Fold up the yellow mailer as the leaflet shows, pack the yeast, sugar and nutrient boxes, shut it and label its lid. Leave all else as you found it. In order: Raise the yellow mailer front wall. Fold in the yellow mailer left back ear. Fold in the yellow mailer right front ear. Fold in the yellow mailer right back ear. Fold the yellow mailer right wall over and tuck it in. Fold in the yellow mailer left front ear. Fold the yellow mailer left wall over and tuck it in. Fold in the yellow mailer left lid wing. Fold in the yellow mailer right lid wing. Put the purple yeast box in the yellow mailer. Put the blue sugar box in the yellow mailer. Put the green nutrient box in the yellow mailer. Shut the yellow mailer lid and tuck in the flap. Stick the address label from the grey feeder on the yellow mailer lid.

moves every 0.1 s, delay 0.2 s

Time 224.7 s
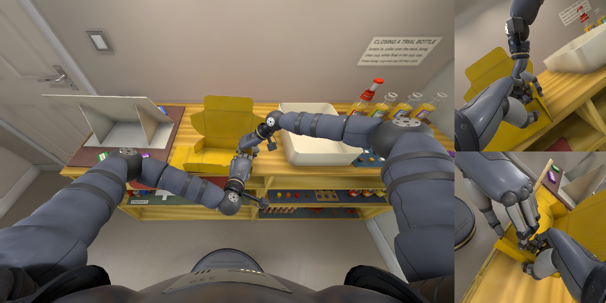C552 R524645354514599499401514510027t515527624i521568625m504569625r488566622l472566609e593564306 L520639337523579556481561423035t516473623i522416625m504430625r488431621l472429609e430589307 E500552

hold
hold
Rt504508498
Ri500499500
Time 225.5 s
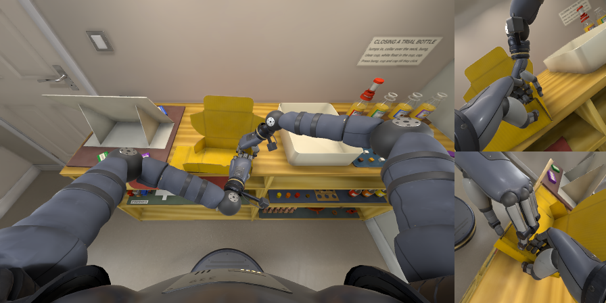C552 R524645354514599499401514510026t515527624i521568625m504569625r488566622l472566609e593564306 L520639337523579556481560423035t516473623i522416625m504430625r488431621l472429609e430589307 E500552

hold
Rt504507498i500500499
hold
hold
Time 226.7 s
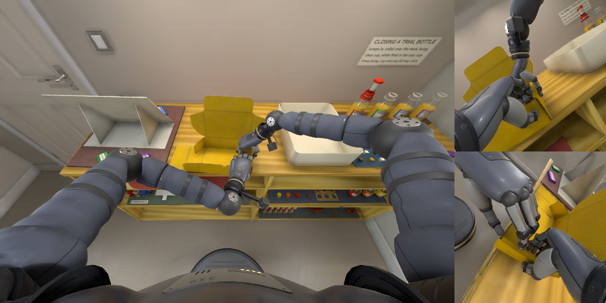C552 R524645354514599499401514510026t516527624i521568625m504569625r488566622l472566609e593564306 L520639337523579556481560423035t516473623i522416625m504430625r488431621l472429609e430589307 E500552

hold
hold
Rt503507498
hold
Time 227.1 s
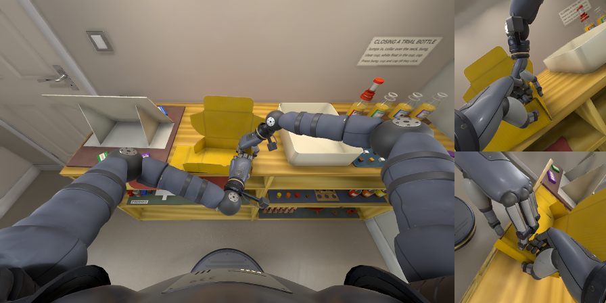C552 R524645354514599499401514510026t516527624i521568625m504569625r488566622l472566609e593564306 L520639337523579556481560422035t516473623i522416625m504430625r488431621l472429609e430589307 E500552

hold
hold
Rt502504500m500499500r500499500l501499500
R499501501t500499501i500495500m500495500r500495500l501495500
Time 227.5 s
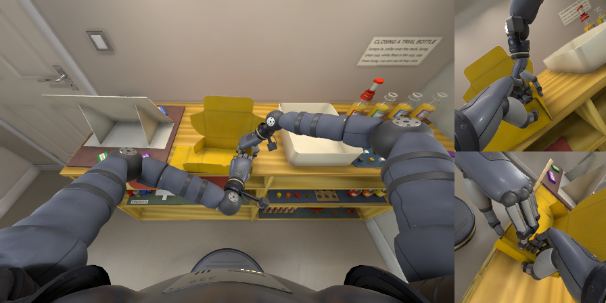C552 R524645354514599499401514510026t516527623i521568625m504569625r488566622l472566609e593564306 L520639337523579556481560422035t516473623i522416625m504430625r488431621l472429609e430589307 E500552

Rt500498501
R501501501t500499500i500495500m500494500r500495500l500495500 L499510504
R502502502i500495500m500494500r500494500l500495500 L499508504
R503502503i500495500m500499500r500494500 L499507504
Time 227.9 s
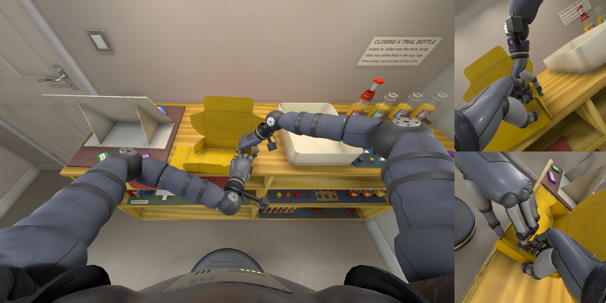C552 R524645354514599499401514509025t515524625i521564626m504565626r488562622l473562609e594564306 L520639337523580556481560422035t516472623i522416625m504430625r488431621l472429609e430589307 E500552

Ri500494500m500500499r500499499l500495500 L499506504
R503501502i500494500l500495500 L500505503
R503501502t501514497i500492497m500494498r500497499l500499500 L500504503
R503501502t503528491i499486494m500490497r500497499l500501500
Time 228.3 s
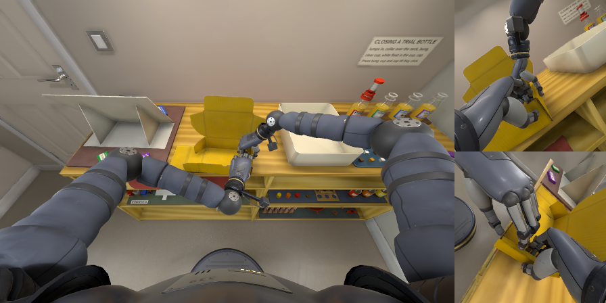C552 R524645354514599499401514509021t515525624i521560626m504563625r488560621l472556609e594564305 L520639336522580555481559422035t516473624i522417625m504430625r488431621l472429609e430589306 E500552

R503502502t504537484i499480490m501488496r500496499
R501501501t504532485r500495498
Rt504532485i499479491m501490496l500498500
Rm500489496
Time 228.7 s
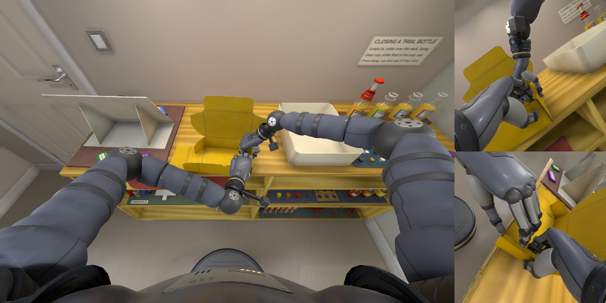C552 R525645354514599499401514510009t516534623i521557625m504558624r488557621l472556609e594564305 L520639337522580555481559422035t516474624i522418625m504430625r488431621l472429609e430588306 E500552

Rr501495498
hold
hold
hold
Rt503526490i500485494m501493497r500497499
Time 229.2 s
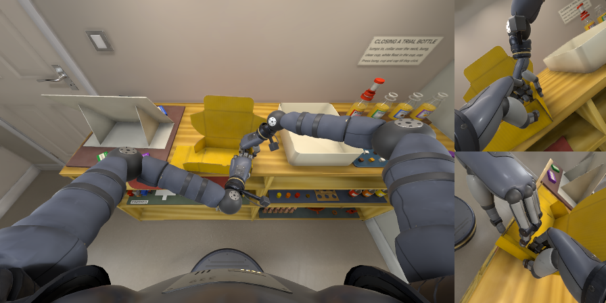C552 R525645354514599499401514509008t515533623i521556625m504557624r488556621l472554609e594564305 L520639337522580555481559422035t516474624i522418625m504430625r488431621l472429609e430588306 E500552

Rt502521492i500488495m501494497r500498499
Rt502518494i500490496m501495498 L499508500
Rt501515495 L498511499
Rt501514495i499491496m500496498 L497514499
Rt501513496i499492497r500499500 L497516499
Rt501512496 L497518499
Rt501511497i499493498 L497519500
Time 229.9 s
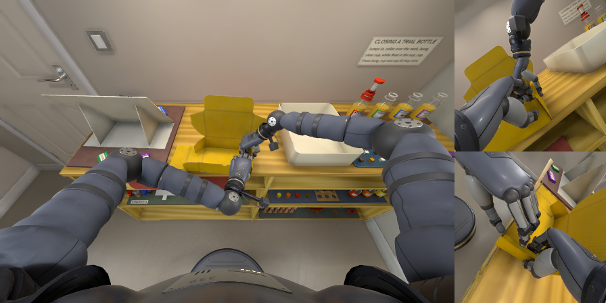C552 R525645354514599499401514510009t515533623i521557625m504557625r488556621l472554609e594564305 L520640336523580556481560422034t516471623i522414625m504430625r488431621l472429609e430590306 E500552

Rr500498499 L497518501
Rt501511497 Li498519500
Rt501513496i500491497m500494498l500498500
Li498520500
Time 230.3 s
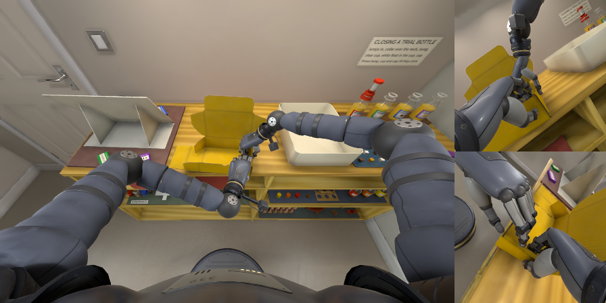C552 R525645355514599499401514510010t515532623i521557625m504557624r487557621l472554609e594564305 L520641336524578557482562423036t516470623i523409625m504430625r488431621l472429609e430591305 E500552

Rt502512497
R500502502i500492497 L500501502500500500500
hold
hold
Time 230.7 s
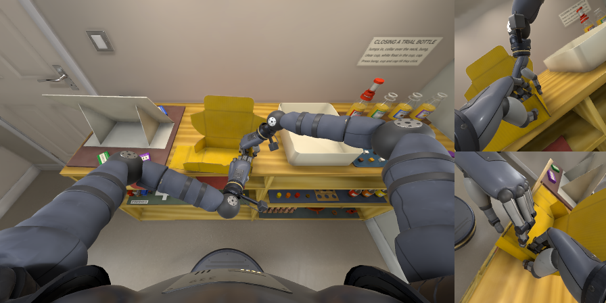C552 R525645355514599499401514510009t515532624i521556625m504556625r487556621l472553609e594564305 L520641336524577559482563425034t516470623i522411625m504430625r488432621l472429609e429591305 E500552

R501501501
hold
L500506500
R501501500 L499510500495500503500
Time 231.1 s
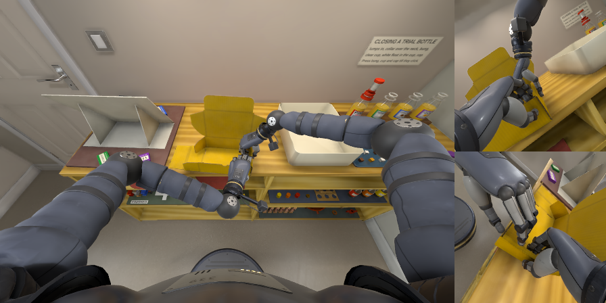C552 R525645354514599499401514509009t516532624i522556625m504556625r487556621l472553609e594564305 L520640336525577559482564425033t516470623i521415625m504430625r488432621l472429609e429591305 E500552

L498516501491499505500
R501501500 L498518501490499505500
R500501500
L498517504
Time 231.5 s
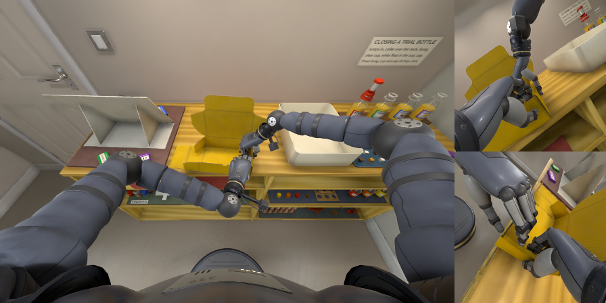C552 R525645355514599499401514510009t515532624i522556625m504556625r487556621l472553609e594564306 L520641336523580555481560422035t516470623i522410625m504430625r488432621l472429609e429591306 E500552

Rt501513496i499493498r501500500
hold
R501502502 L501501502500500500500
hold
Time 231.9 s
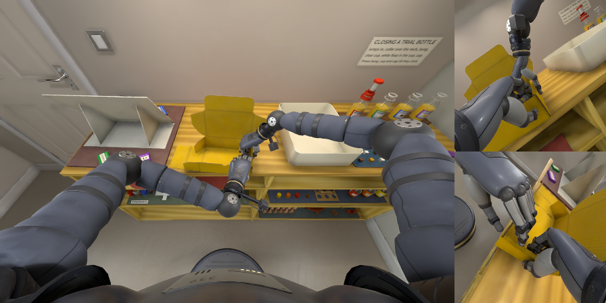C552 R525645355514599499401514510009t515532624i521556626m504556625r488556621l472553609e594564306 L520641335523580556481560422035t516470623i522410625m504430625r488432621l472429609e429591305 E500552

R501501502500500500500
L500505500
hold
L500506500497500502500
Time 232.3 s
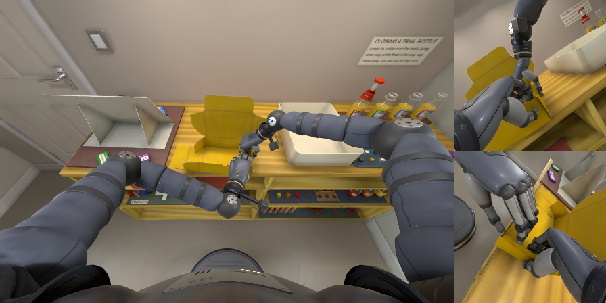C552 R525645354514599499401514509009t515532624i521556626m504556625r488556621l472553609e594564305 L520639335524578557482561423031t516470623i521419625m504430625r488432621l472429609e429591305 E500552

R500501500 L499512501495500503500
R500501499 L498519502493500504500
L497521502494500505500
hold
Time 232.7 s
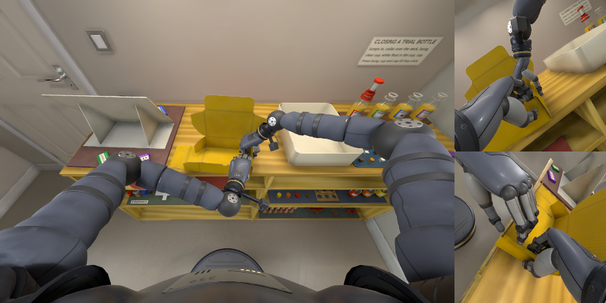C552 R525645355514599500401514510009t515532624i521556626m504556625r488556621l472553609e595564305 L520640336523580555481560422032t516470623i521416625m504430625r488432621l472429609e429591305 E500552

hold
hold
L500510507e503495503
Rt503511497i500494498m501494497r499501500 L502503509e503491506
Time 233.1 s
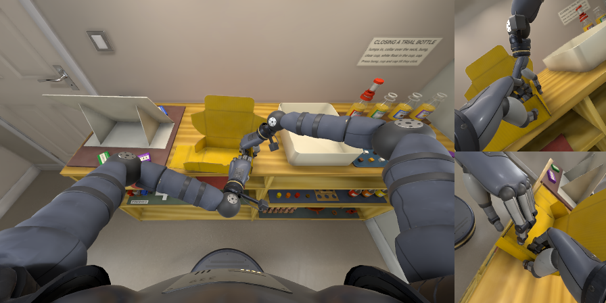C552 R525645355514599500401514510009t514532624i521556626m503556625r488556621l472553609e595564305 L520640335523580556481560422034t516470623i521413625m504430625r488432621l472429609e429592305 E500552

Ri500495498 L504496509e503490506
R500501500t502510497 L504493507e503491505
R500501500 L505492505
Rm500495498 L506493503498500501500t500496499i500504500r500501500l500501500
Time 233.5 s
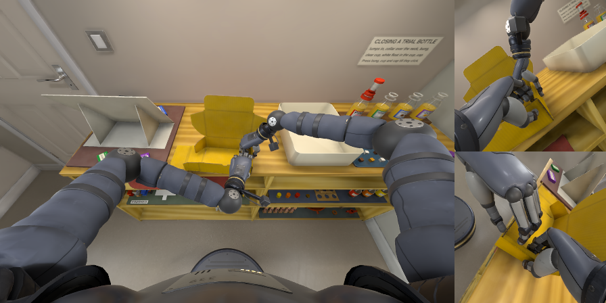C552 R525645354514599499401514510009t515532624i521556625m504556625r487557621l472553609e594564304 L520638337521582553480557420031t515473624i521425625m504430625r488432621l472429609e429588306 E500552

Ri499496499 L504497501i500503500m500501500
R499502500i499497499m500496498 L502501501t500495499i501501500
L500506500t500497500
Rt502510497 L499509499t500498500i501500500m500499500
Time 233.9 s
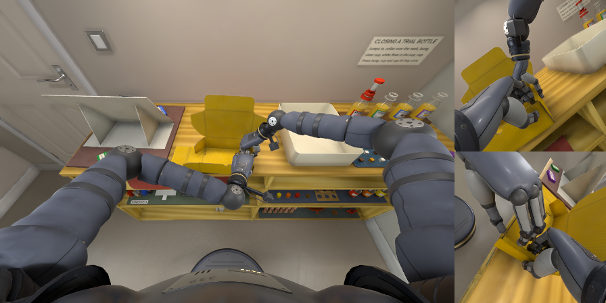C552 R525645354514599499401514510009t515531624i521555625m504555624r487557621l472553609e594564304 L521637337520583552479555419031t515475624i520428625m504430625r488432621l472430609e430588306 E500552

R498502499 L498512499t500499500
R498503500 L498515499i500501500
R499503500 L498518499t500501500i500502500
R499504500 L497521500t499504500i500506500m500499500r500496500l500496500e501505498
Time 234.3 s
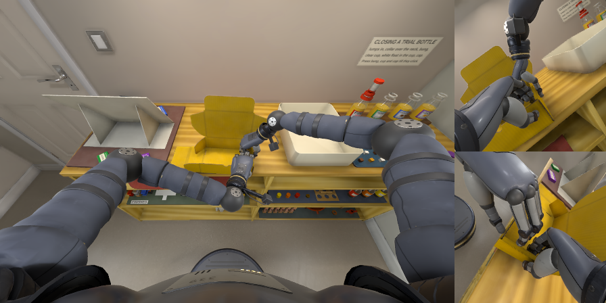C552 R525646355514599499402514510010t515530624i520555625m504555624r487557621l472553609e594564305 L521639337521582553480557420033t516474624i521423625m504430625r488432621l472430609e430590306 E500552

L496523501i501508501m500499501e501505498
R499505500 L496526503i501514500r500496500e501506497
L496528504i500518500e501506497
R499506501 L496530505i499523499
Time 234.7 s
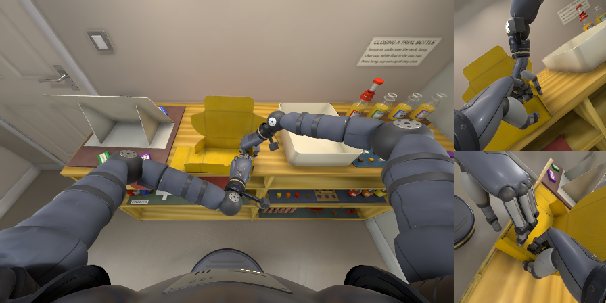C552 R525646356514599500402514510010t514530624i520555625m504555624r487557621l472553609e594565306 L521640336523580555481559422041t515477624i521414626m504429625r488429621l472427609e430591306 E500552

Rt505511498i500498500m500497499 L497529506i499527499
Li499530499
Li498536496
Li498541495
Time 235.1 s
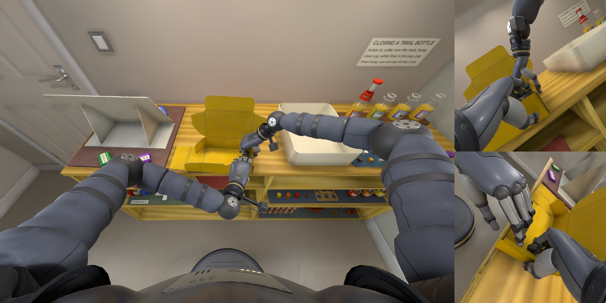C552 R526646356514599500402514510010t513530624i520555625m504555624r487557621l472552609e594565306 L520642336524578558482562424046t515478624i523406626m504428626r488428621l472426609e430593305 E500552

Li498545494
Li498547492
Li498549491
Li497550490
Li498550489
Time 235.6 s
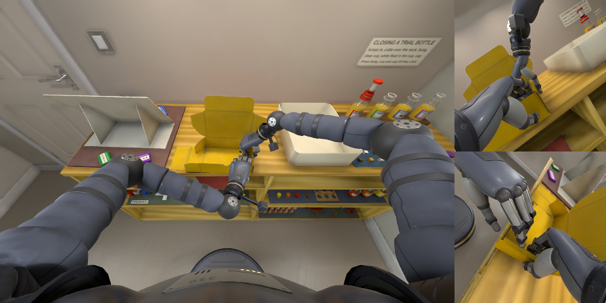C552 R525646356514599500402514510010t514530624i520555626m503555624r487557621l472552609e594565306 L520642336524578558482563424045t515478624i522407626m504428626r488428621l472426609e430593305 E500552

Rt506512497 Li498550488
hold
Li496549490
Li495549489
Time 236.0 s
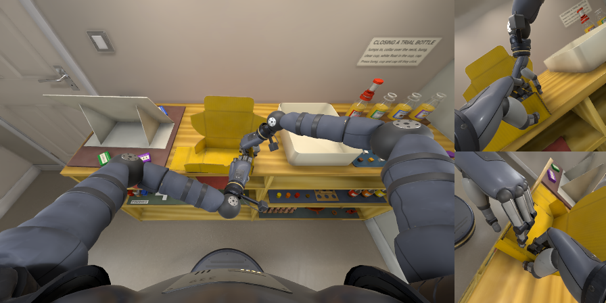C552 R525646356514599500402514510010t514530624i520555626m503555624r487557621l472552609e594565306 L520642337524577558482563424044t515478624i524408625m504428626r488428621l472426609e430593305 E500552

hold
hold
hold
hold
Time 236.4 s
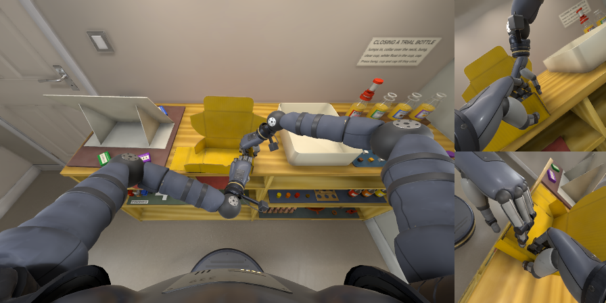C552 R525646356514599500401514510010t514530624i520555626m503555624r487557621l472553609e594565306 L521642336524578558482562424045t515478624i520408624m504428626r488428621l472426609e430593305 E500552

Li500550490
hold
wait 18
L499511506491498505500
Rt506513497i500498499l499500500 L502497508491497505500
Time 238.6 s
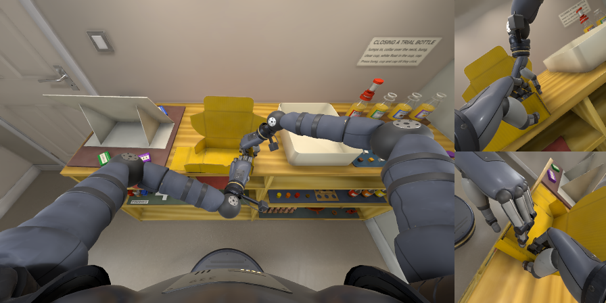C552 R525646356514599500401514510010t514530624i520555626m503555624r487557621l472553609e594565306 L521642336524578558482562424045t515478624i521408625m504428626r488428621l472426609e430593305 E500552

L503484507492497505500i499547489e504485509
L499478500492498504500e500482509
L490468501493502504500i501494503e485473510
L478472499489508507500i501480509e468465508
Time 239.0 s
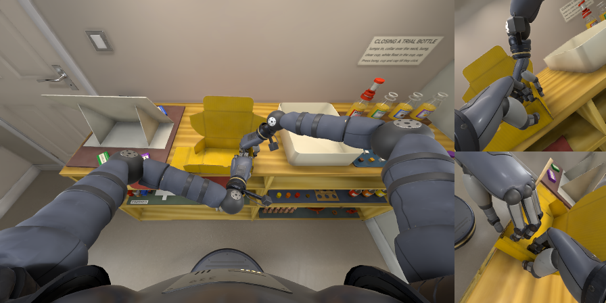C552 R525646355514599499401514510008t516531624i520554625m504554624r487557621l472553609e594564304 L521638336520582554482557420024t515478624i520450618m504428626r488428621l472426609e430590305 E500552

Rt504512496i500498499l501500500 L467482501484513510500i501480508e455457504
L461490504480517512500i500484505e449451498
L458495505477519513500i500490502e452444494
L461495504478518512500
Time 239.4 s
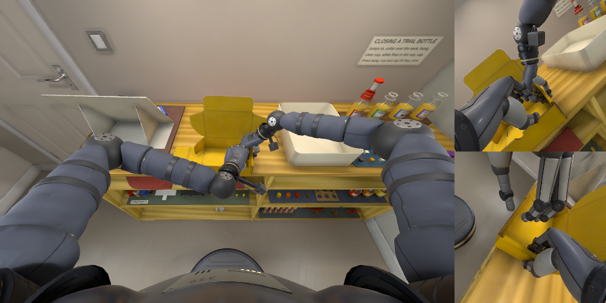C552 R525646355514599499401514510007t516532624i520554625m504554624r487557621l472553609e594564305 L510627336515592536465538414030t515478624i521437624m504428626r488428621l472426609e413571308 E500552

L476496502486511507500
L492498501
hold
L500501501
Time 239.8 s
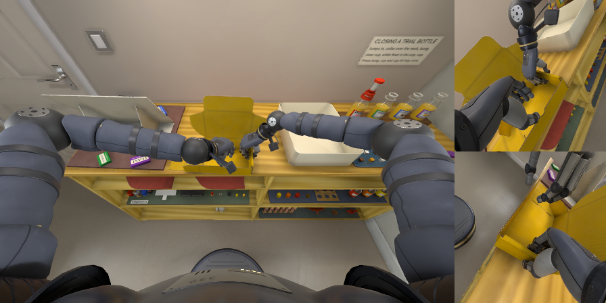C552 R525646355514599499401514510007t516532623i521554625m504554624r487557621l472553609e594564305 L498625336507599511445513418034t515478624i521429625m504428626r488428621l472426609e403556306 E500552

Rt502511497
hold
L499502501
hold
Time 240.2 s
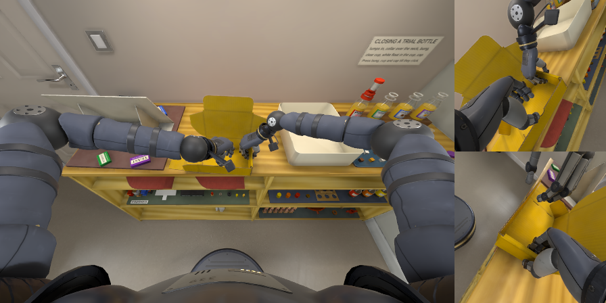C552 R525646355514599499401514509007t516533623i521555625m504554624r487557621l472553609e594564305 L497625336506599510444511418034t515478624i521429625m504428626r488428621l472426609e403556306 E500552

hold
L500501501
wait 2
Lt501501501i500498501m500501499
Lt500508502i499490502m500509495r500506498l501501500
Lt500518502i496478501m500520479r500519487l503514496
Lt500529499i495475499m501526461r502530467l507531480
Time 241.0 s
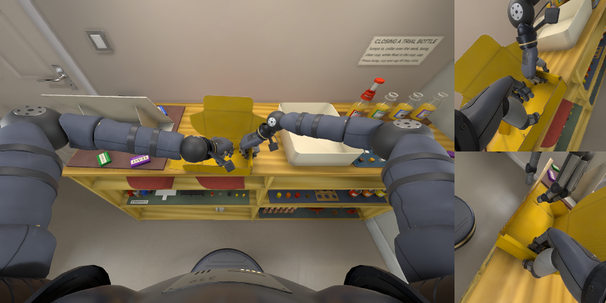C552 R525646355514599499401514510007t516533623i521555625m504554624r487557621l472553609e594564305 L497626337506599510445511418035t515479625i521427626m504429625r488428621l472426609e403556306 E500552

Lt501523498i495477497m502516460r503526453l506532462
Lt501515497r502512461l506518458
Lt500508498i499493498m501502490r500502482l501504471
Lm500501494r500500496
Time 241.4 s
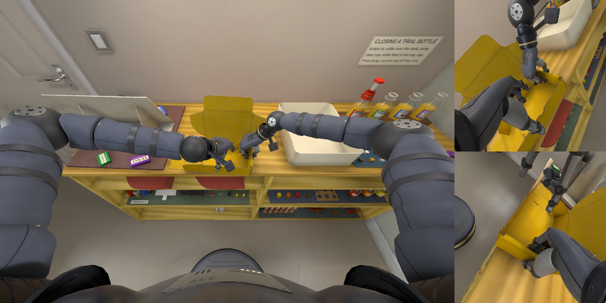C552 R525646355514599499401514510007t516533623i521555625m504554624r487557621l472553609e594564305 L497626337506599510445511418067t515507624i515397624m506455580r490461574l480461574e403556306 E500552

Lr500500498
L500501499500501500500t500491501i500505501r500499496l500500498
Rt501511497m501497499 L500504494500504498500t500489502i500512502
R501504500499500501500 L501508489499507496500t500492501i500509501
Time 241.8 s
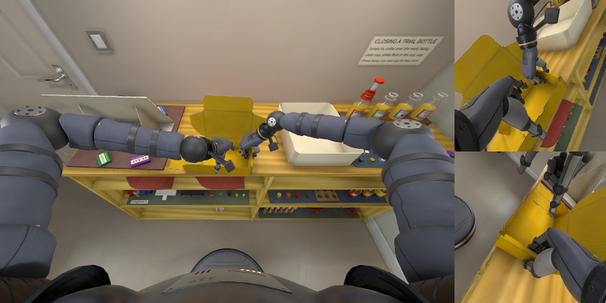C552 R525646355514599499401514510007t516533623i521555625m504554624r487557621l472553609e594564305 L497626336506599510444512418069t515510624i515395624m506456575r490460568l479461560e403556306 E500552

L501510486499509495500t500495500i500506500
R501505500500500501500 L501509486500509495500t500498500i500503500
R501505501500500501500 L501509486500509495500t500493501i500508501m500500498r500500498l500500499
L501509486499509495500t500499500i500501500m500501500r500500499l500500501
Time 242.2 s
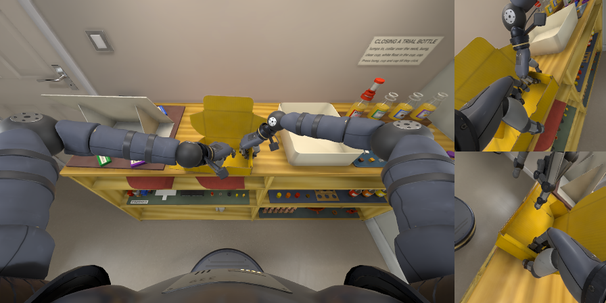C552 R525646355513599499401513509006t516533623i521555625m504554624r487557621l472553609e594565304 L498629331513599508436515425054t515500625i515406625m506456574r490460566l479461559e399560303 E500552

R501505501500500501500 L501509487499509495500r500500501l500500501
R502505501 L501510487499508495500m500500501r500500501l500500501
R502505501500499501500 L502512489500507495500
L504516492500506496500e499511497
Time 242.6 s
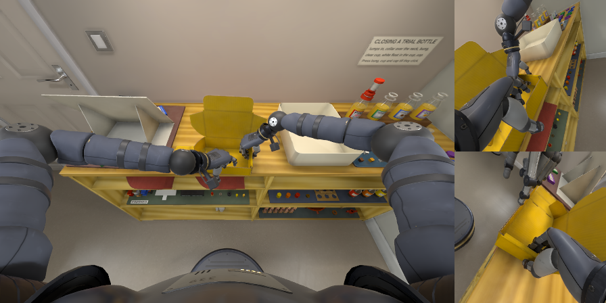C552 R525646355511599499401511509006t516533623i521555625m504554624r487557621l472553609e595566304 L499633325521598505428519434052t515499625i515407625m506457574r490460566l478461560e395564300 E500552

L506522498
L507524503
L504516507499500500500
L502505510
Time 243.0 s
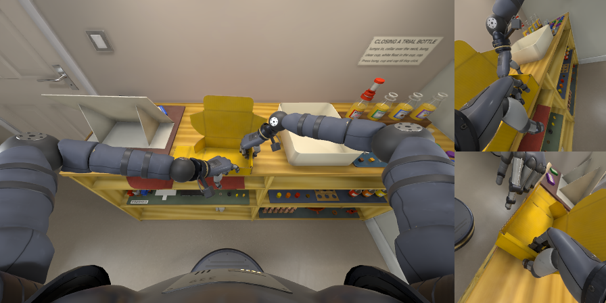C552 R525646355511599500401511508006t516534623i521555625m504554624r487557621l472553609e595566304 L501641323525597504425522438053t515499625i515407625m506456574r490460566l478461560e396570299 E500552

L501500512
L501500511
hold
Rt500510497i500497499l501499500 Li499499500
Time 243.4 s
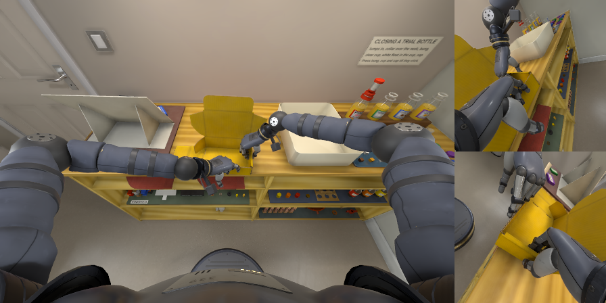C552 R525646355511599500401511508006t516534623i521555625m504554624r487557621l472553609e595566304 L502642327525597503425522438052t515499625i516408625m506456574r490460566l478461560e398569301 E500552

hold
Li499498500
Rt500514495i500495498m500495498l500499499
Rt502526489i499488495m500492496r501498500l500498499 Li499498500
Rt504534483i499483493m500489495r501497499
R501505502t504534483l501498499
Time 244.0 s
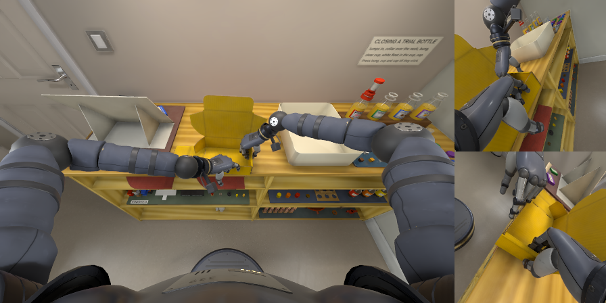C552 R525646355511599500401511508006t516534623i521555625m504554624r487557621l473553609e595566304 L502642327525597503425522438052t515499625i515408626m506456574r490460566l478461560e398569301 E500552

Rm501489495r500497499
R501505501r500498500 Li499498499
hold
Rr500498499 Li499497499e496511494
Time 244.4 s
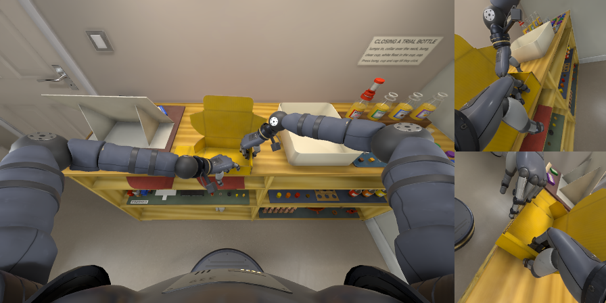C552 R525646355510599500401510508003t516535623i523554625m503554624r488555620l473552609e595566304 L502642327525597503425522438053t515499625i515407626m506456574r490460566l478461560e398569301 E500552

Le494521489
Le494526486
Le494526485
Le496528484
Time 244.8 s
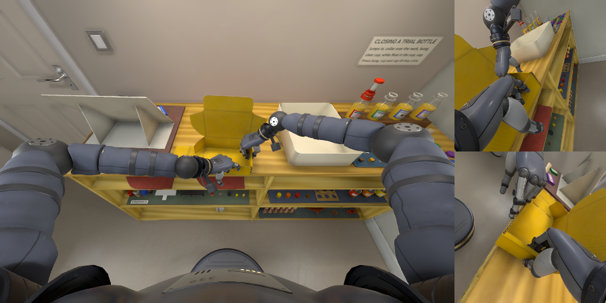C552 R525646355510599500401510508003t516535623i523554625m504554624r488554620l473552609e595566304 L502642327525597503425521438052t515499625i515407625m506456574r490460566l478461560e396573299 E500552

Le497528483
Le499529482
Le501529481
Le503530480
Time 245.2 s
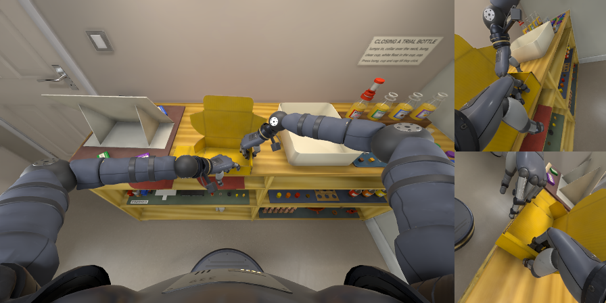C552 R525646355510599500401510508003t516535623i523554625m504554624r488554620l473552609e595566304 L502642327525597503425521438053t515499625i515407625m506456574r490460566l478461560e394588290 E500552

Li499497500e505530480
Le507530479
L500497501t500497500i499503498e508526481
L499484500501500501500t501493496i500510489e503511491
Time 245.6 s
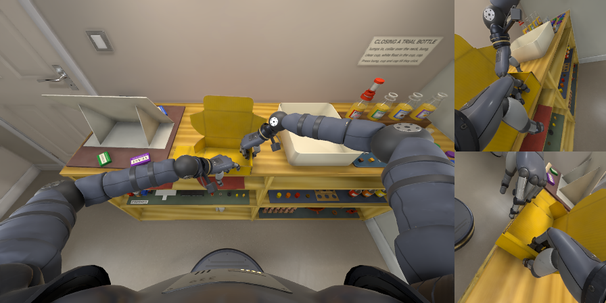C552 R525646355510599500401510508003t516535623i523554625m504554624r488554620l473552609e595566304 L502642327525597503425521438053t515499625i515407625m506456574r490460566l478461560e395597284 E500552

L495473502502502503500t500490488i500512486
L486474516504506508500t500492488i501504493
L476482531505510513500t499499494i500502494
L469488540507512515500t499498496i500501498
